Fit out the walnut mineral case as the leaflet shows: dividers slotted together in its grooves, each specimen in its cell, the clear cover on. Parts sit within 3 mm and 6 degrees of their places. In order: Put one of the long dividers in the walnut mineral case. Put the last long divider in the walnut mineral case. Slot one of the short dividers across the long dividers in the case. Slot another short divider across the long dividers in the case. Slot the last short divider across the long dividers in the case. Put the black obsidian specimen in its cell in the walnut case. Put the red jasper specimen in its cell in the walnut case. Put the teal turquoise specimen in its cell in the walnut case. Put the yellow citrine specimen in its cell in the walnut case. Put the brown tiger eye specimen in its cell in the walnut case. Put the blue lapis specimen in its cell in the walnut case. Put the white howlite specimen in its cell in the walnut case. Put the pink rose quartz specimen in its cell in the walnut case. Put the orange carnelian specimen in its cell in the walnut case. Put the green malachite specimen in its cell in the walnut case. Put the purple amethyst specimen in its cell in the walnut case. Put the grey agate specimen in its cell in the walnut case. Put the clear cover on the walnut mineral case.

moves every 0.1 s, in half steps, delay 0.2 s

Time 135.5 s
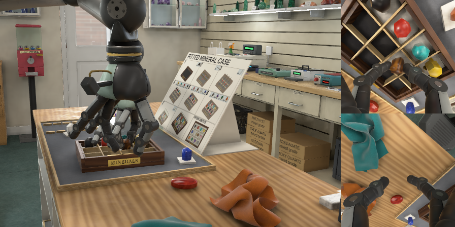C512 R480550415500600500412500548032t500474645i523603629m500524647r477603629e453457351 L471570495497600491545510589018t500517644i523397629m500481649r477397629e426469552

R497504500 L497500500t500501500m500502500
R497506500 Lm500499500
R498510503
R502514517 Lt500499499m500498500
R512514534500502500500 L496496502m500499500
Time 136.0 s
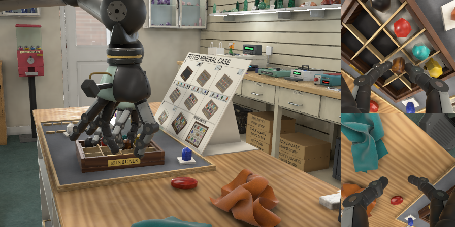C512 R480551415500600500412500548035t500473645i523603629m500525647r477603629e454457351 L471571495497600491546510589022t500520645i523397629m500480649r477397629e426469552

R522512563502502501500 L498482503t500503499m500496499
R531512587503502502500 L497466508t500508500m500494499
R536512601503502502500 L489446521500504500500m500496498
R539512603503504502500e551508597 L480432543501510498500t500505501m500499499
R538512605503504502500e546516598 L470428568501516498500t500501501m500501499e459446550
